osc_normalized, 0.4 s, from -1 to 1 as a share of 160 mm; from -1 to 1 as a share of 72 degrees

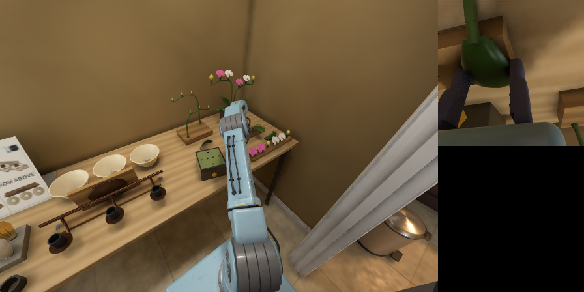R 632 -421 52, 8 1 -100, 2 100 1, 44. Camera 9 136 696, 61 -43 -66, -58 -82 0

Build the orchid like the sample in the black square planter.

[0.003, 0.003, 0.180, 0.000, 0.000, 0.007, 0.04]
